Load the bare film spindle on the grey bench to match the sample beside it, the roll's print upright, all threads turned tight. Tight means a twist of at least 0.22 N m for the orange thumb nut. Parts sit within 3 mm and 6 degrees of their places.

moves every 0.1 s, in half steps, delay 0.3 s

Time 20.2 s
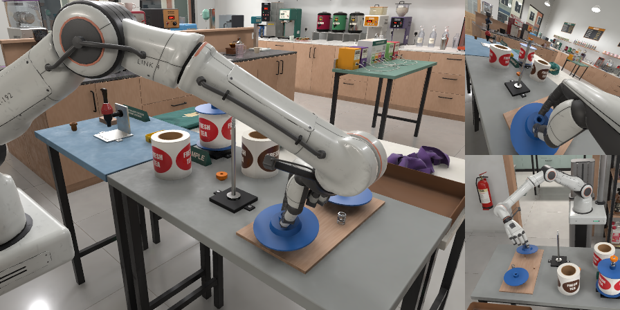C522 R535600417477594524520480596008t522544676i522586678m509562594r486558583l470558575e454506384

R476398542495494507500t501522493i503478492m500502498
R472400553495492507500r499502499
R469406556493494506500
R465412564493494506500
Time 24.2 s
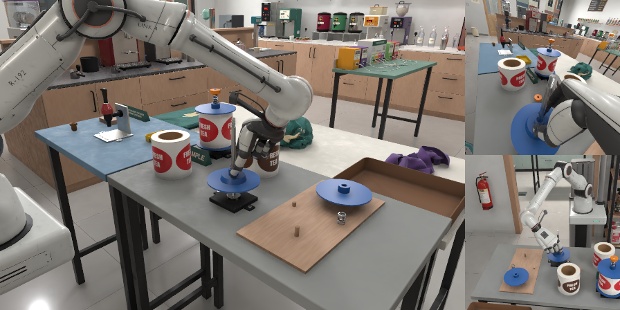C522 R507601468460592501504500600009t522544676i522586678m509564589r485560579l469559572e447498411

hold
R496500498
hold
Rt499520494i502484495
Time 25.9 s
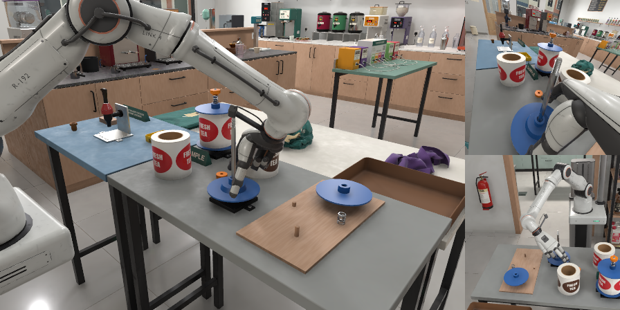C522 R507606468461592502504500600135t521487676i533641679m509647678r486557591l469556582e448499412

R500424506500498494500l500499501
R488406513499496491500
R479398520499496491500
R471398523499496491500
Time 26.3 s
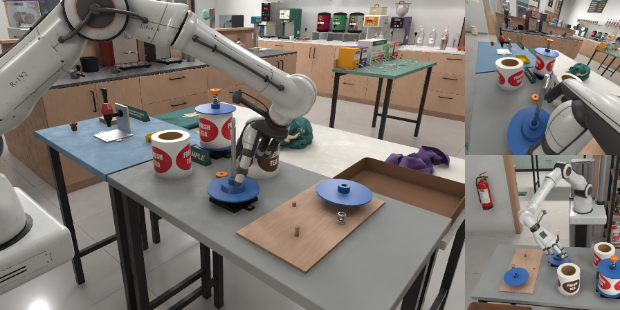C522 R510594469463593502503500600136t521485675i533643679m509647678r486557594l470556584e444495411

R465400527501494492500
R459402531502494490500
R453410537499496491500
R447416541499496491500
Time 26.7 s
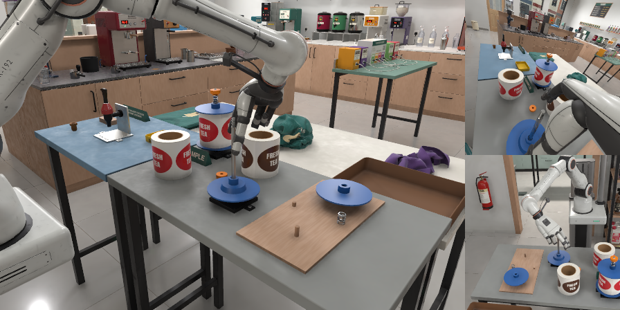C522 R506572473470595501500500600136t521485675i533643679m509647678r486557594l469555585e433485411

R437432550501496492500
R427448557501496492500
R421474563501494492500
R418502564502494490500
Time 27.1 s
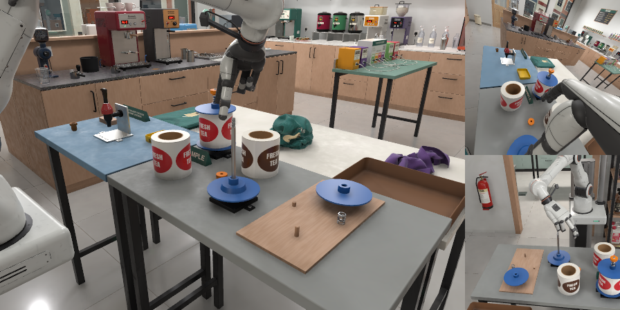C522 R496553482478597500497500600136t521485675i533643679m509647678r486557594l469555585e420477411

R421530561502496490500
R427548557502496490500
R433564553502496490500
R439572549504496491500
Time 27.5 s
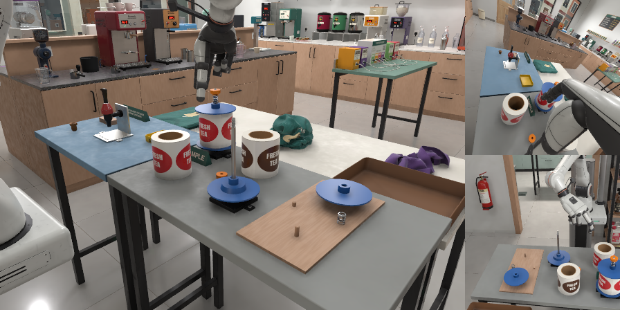C522 R479550496485599499493500600136t521485675i533643679m509647678r486557594l469555585e408472411

R445578545504496491500
R449582540502496490500
R456578534502496490500
R463570528504496491500
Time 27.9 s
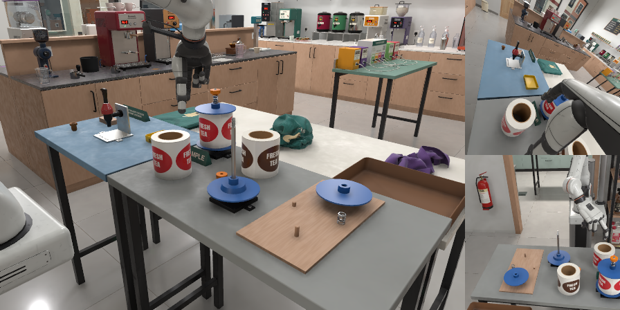C522 R465565508492600499490500599136t521485676i533643679m509647678r486557594l469555585e403471413

R473552519
R483534510503498497500
R494516504503500497500
hold
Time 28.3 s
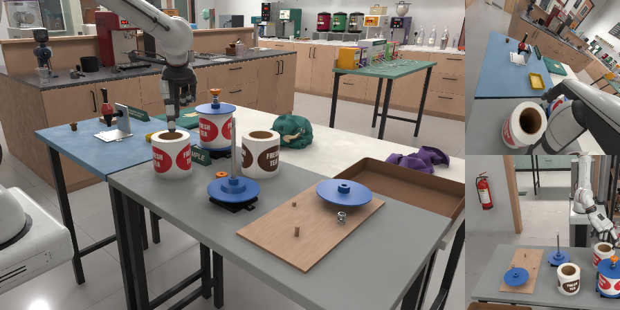C522 R457581516499600499487501599136t521485676i533643679m509647678r486557594l469555585e403472417

hold
R500498496500500500500
hold
hold
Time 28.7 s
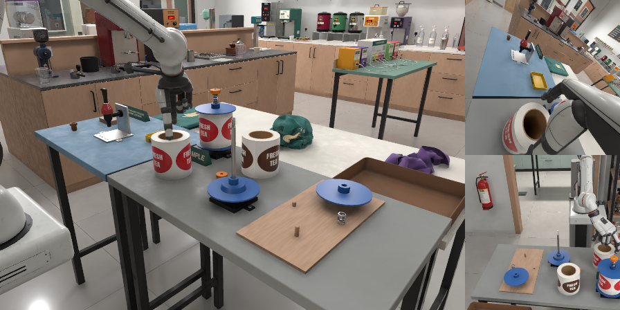C522 R455584517500600500487500599136t521485676i533643679m509647678r486557594l469555585e403472418

hold
hold
hold
R501500498
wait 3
R502518496t500508501i500500499m500495500
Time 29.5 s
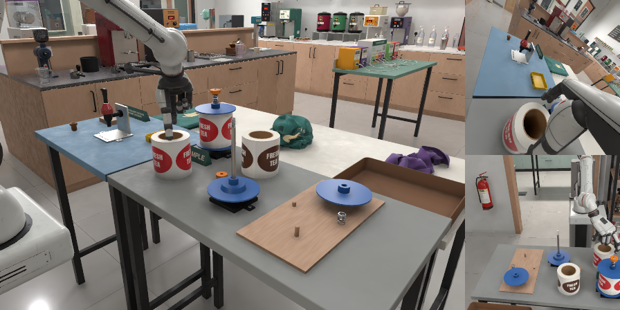C522 R456585517500600500486500599136t521485676i533643679m509647678r486557594l469555585e403473418

R502538496t500514501i500494499m500490500
R502546496t500514501i500494499m500488500
R501538498t500510500i500495498m500488500
R499520497t500506501i500503500m500498500
R499508497t501523502i500495502m500493500r500500496l501501497
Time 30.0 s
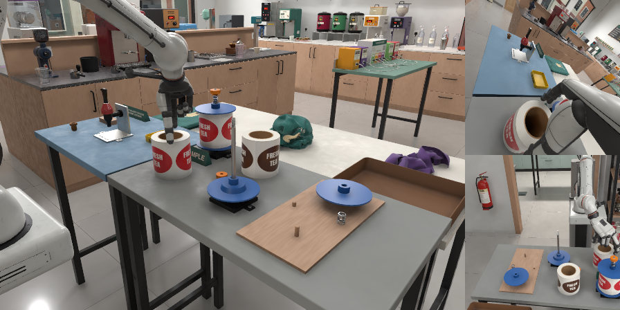C522 R456590517500600500486500599121t521496677i533637680m509640678r486557594l469555585e405474420

Rt502539501i499486504m500484500l501501496
Rt502543499i499483503m500481500r500500496
Rt502544498i499480502m500478499r500500496l501501496
Rr500500496
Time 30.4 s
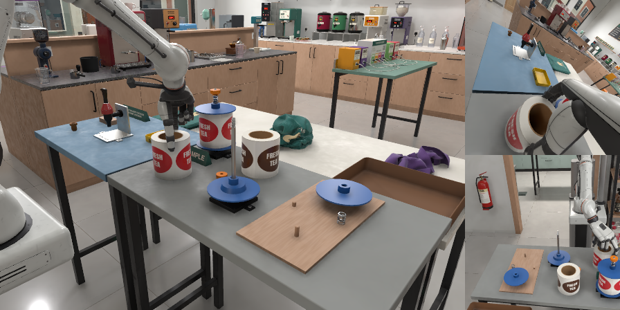C522 R456594517500600500487500599116t521500677i534638679m508636678r486557592l470556583e406474421

R498498499r500501496l501501497
R498486499i499482502r500501496l500501497
R499468497
R502446484502502501500r499501496l500501497
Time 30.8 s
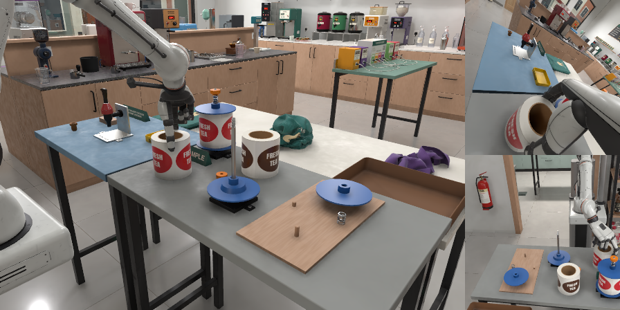C522 R456594517500600500487500599114t521500677i534636679m508635678r486557587l470557578e406474421

R505432465502504501500
R503420445500508500500r500501497l500501497
R497412428500510500500r500502498
R493412417500508500500
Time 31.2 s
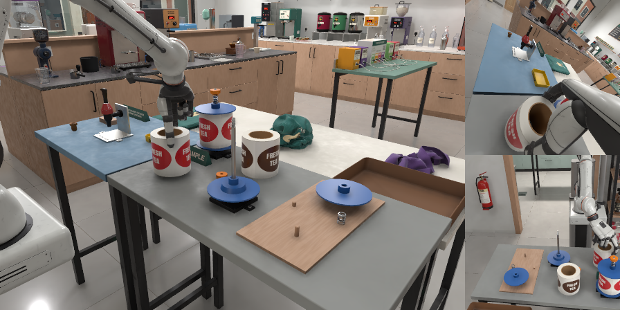C522 R456587515500600500487500599114t522501677i534637679m508636678r486558582l470558575e402472416

R493420417497508501500
R495420416497510501500
R498420415497510501500
R503420417497508501500
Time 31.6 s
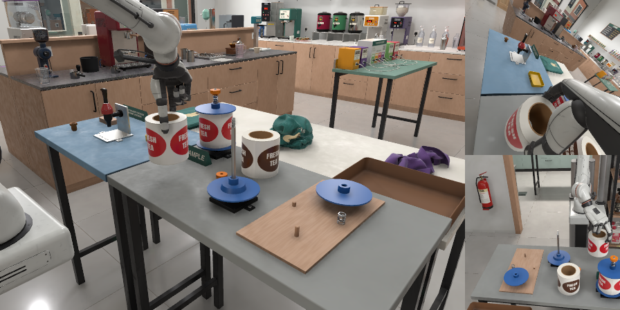C522 R456571499501600501494499600114t522501677i534637679m508635678r486560580l469559572e389467401

R513418419497508501500
R526416424497508501500
R539414431497508501500
R555416445495510502500
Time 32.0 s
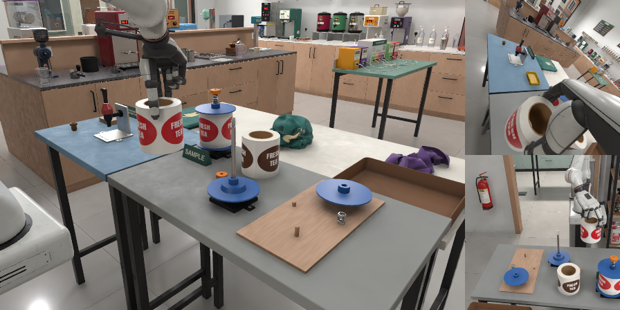C522 R456554481501600502501498600114t522501677i534637679m508635678r486560580l469559572e375467390

R571422458495510502500
R586430474497508501500
R596438487498508499500
R602452503498510499500
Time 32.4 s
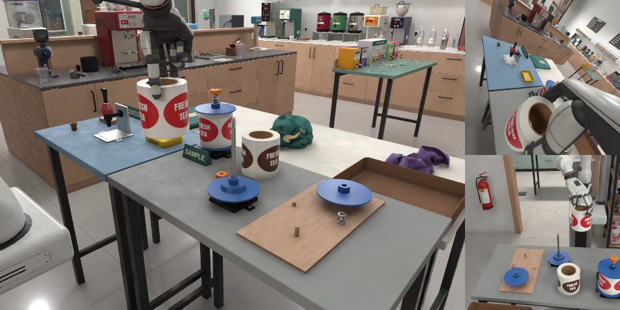C522 R465538468500600501508499600114t522501677i534637679m508635678r486560580l469559572e375467391

R604464510498510499500
R602478515500508500500
R595490515501508498500
R572504508501508498500
